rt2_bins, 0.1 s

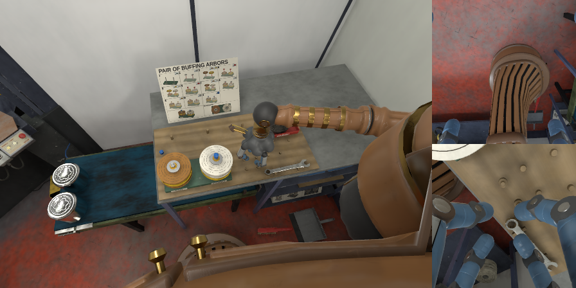R 444 -297 169, -2 -1 -100, 6 -100 1, 42, tips 0 -31 179, 30 0 179, 1 31 178, -32 0 179. L -32 668 360, 0 0 -100, 82 58 0, 195, tips 0 110 179, 110 0 179, 0 -110 179, -110 0 179. Base. Head -17 60. Camera 98 -19 989, 47 -15 -87, -29 -96 0

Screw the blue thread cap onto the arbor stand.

0 136 144 136 128 128 105 200 128 128 128 128 128 128 128 128 128 128 128 128 128 128 128 128 128 128 0 128 128 128 128 128 128 128 128 128 128 128 128 128 128 128 128 128
